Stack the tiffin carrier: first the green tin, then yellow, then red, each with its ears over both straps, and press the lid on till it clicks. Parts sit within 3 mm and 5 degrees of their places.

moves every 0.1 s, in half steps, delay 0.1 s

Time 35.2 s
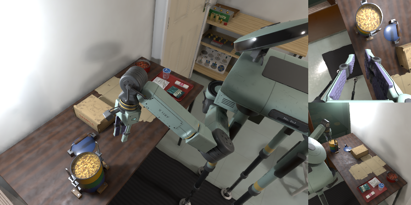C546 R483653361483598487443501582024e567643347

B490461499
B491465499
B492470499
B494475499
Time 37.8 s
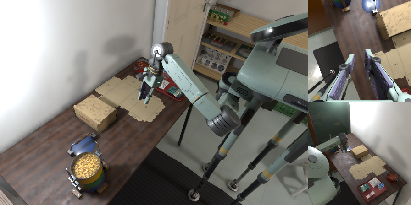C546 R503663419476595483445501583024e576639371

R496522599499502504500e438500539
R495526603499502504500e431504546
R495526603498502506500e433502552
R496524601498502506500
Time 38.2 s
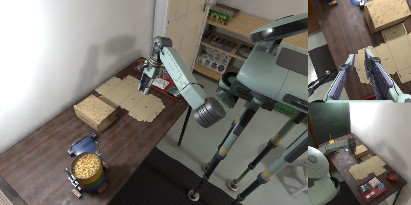C546 R501669443472594481446501584024e563638380

R495524603498502506500
R496524601498502506500
R495526607498502506500e440498578
R495524603498502506500e441508580
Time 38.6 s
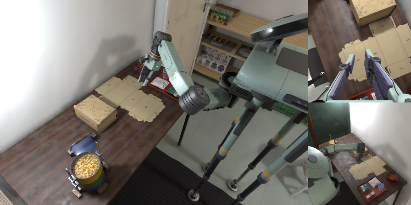C546 R501675465468592479447500585024e550635394

R496524601498502506500e449504583
R498524602497502507500
R495524603497502507500
R495526603498504506500
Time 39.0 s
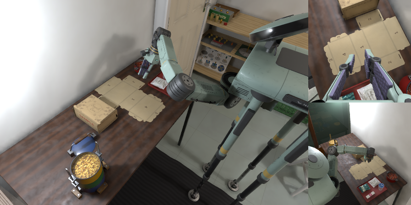C546 R500680487463590477448500585024e539635413

R496526601498504506500
R496526601498502506500
R496526601500502506500
R495528603500502506500
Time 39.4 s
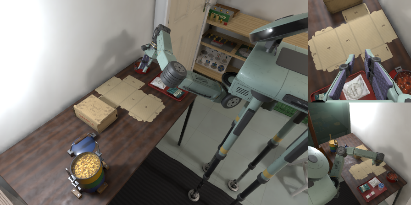C546 R499685506460588476449501586024e533635434

R496528601498502506500
R495528603498502506500
R495528603497504507500
R496528601497504507500
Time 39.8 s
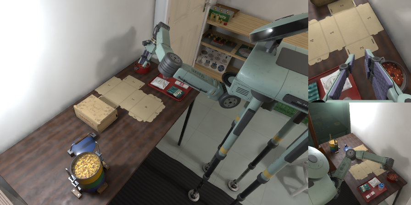C546 R498691531456586474450500586024e532639457

R496530601498502506500
R494530600498502506500
R495530599498504506500
R495530599499504508500
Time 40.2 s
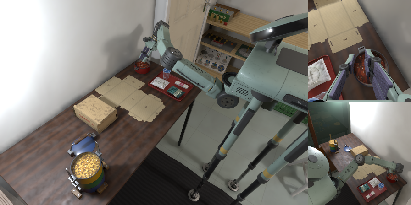C546 R498697550453584473451501587024e536645480

R495528592499502508500
R497524576498502506500
R496518554
R496510533
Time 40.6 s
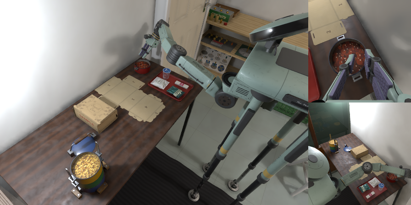C546 R497702570449581471452500587024e546654501

R496506516
R498502506
hold
hold
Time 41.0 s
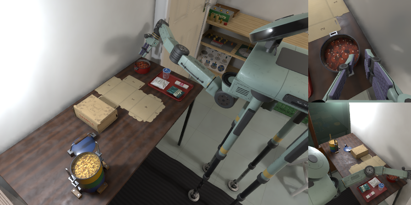C546 R497705577448580471452500588024e550656507

R494504498
R490512494499502502500
R485520490
R481526488
